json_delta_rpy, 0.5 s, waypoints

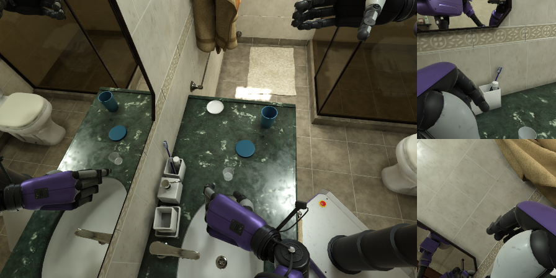R 669 -5 538, -12 99 -1, 99 12 -3, 168, tips 26 -18 216, 37 182 218, 7 183 219, -22 184 213, -49 181 180. L 549 471 126, 56 -27 -78, -71 -64 -29, 45, tips 26 -32 218, 27 -132 219, 11 -76 130, -17 -70 116, -38 -68 105. Camera 347 611 950, 44 -23 -87, -57 -82 -7

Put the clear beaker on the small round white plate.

{"right": {"rotation": {"roll": 0.0, "pitch": -0.1, "yaw": 0.0}, "thumb": {"thumb_x": -0.1, "thumb_y": 0.0, "thumb_z": 0.0}}, "left": {"position": {"x": 9.3, "y": -36.1, "z": -20.7}, "rotation": {"roll": -18.8, "pitch": -1.9, "yaw": 10.5}, "thumb": {"thumb_x": 0.0, "thumb_y": -0.1, "thumb_z": 0.1}, "index": {"index_x": -0.1, "index_y": 0.0, "index_z": 0.0}, "middle": {"middle_x": 0.4, "middle_y": 0.0, "middle_z": -0.1}, "ring": {"ring_x": 0.0, "ring_y": 0.1, "ring_z": -0.3}, "little": {"little_x": 0.8, "little_y": 0.1, "little_z": 0.1}}}
